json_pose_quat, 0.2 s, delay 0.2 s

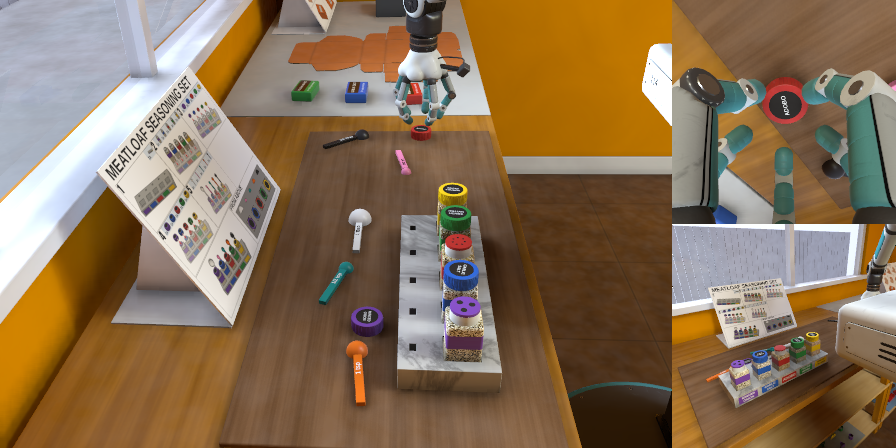R 493 -489 65, 0 1 -100, 100 9 0, 58, tips 0 -37 147, 35 -11 146, 22 30 146, -22 30 146, -35 -12 147. Base. Camera 539 927 660, 10 -84 -53, -100 -9 -4
{"arm": {"position": [0.493, -0.489, 0.065], "rotation": [0.002, -0.676, -0.737, -0.002], "gripper": 0.058, "thumb": [0.000, -0.037, 0.147], "index": [0.035, -0.011, 0.146], "middle": [0.022, 0.030, 0.146], "ring": [-0.022, 0.030, 0.146], "little": [-0.035, -0.012, 0.147]}, "base": [0.000, 0.000, 0.000]}

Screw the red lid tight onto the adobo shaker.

{"arm": {"position": [0.494, -0.488, 0.046], "rotation": [0.000, -0.676, -0.737, -0.001], "thumb": [0.000, -0.037, 0.146], "little": [-0.036, -0.012, 0.147]}}
